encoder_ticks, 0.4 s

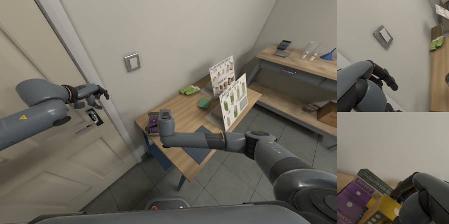R joints 44 34 -77 105 -2 -78 91, 558 5 174, 25 -2 -97, 97 -1 25, 37, tips 17 17 123, 26 71 125, 6 72 125, -15 73 121. L joints -10 92 4 135 54 -41 44, 532 292 373, 24 -7 -97, -94 24 -25, 24, tips 17 -19 124, 26 -74 125, 6 -44 75, -13 -41 67. Torso joints 786. Base. Camera 129 -4 739, 66 -3 -75, -4 -100 0
2554,2432,1174,3240,2028,1164,3078,37,17,17,123,26,71,125,6,72,125,-15,73,121,1929,3092,2094,3579,2667,1580,2552,24,17,-19,124,26,-74,125,6,-44,75,-13,-41,67,786,0,0,2048

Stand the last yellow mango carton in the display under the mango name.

2552,2417,1168,3220,2018,1171,3084,23,18,31,121,25,64,124,6,67,123,-15,71,121,1929,3092,2094,3579,2667,1579,2552,24,17,-18,124,25,-74,125,6,-44,74,-13,-41,67,786,0,0,2048
